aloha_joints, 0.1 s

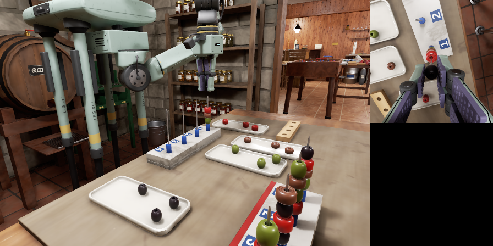R joints -62 108 62 120 59 104 42, 580 -19 191, 0 0 -100, -95 31 0, 16. Torso joints 607. Base. Camera 942 -661 291, -55 78 -29, 82 57 -3
[-1.090, 1.891, 1.076, 2.088, 1.035, 1.807, 0.739, 0.13, 0.607, 0.000, 0.000, 0.000]

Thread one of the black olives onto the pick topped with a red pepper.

[-1.091, 1.888, 1.080, 2.093, 1.039, 1.804, 0.737, 0.11, 0.607, 0.000, 0.000, 0.000]
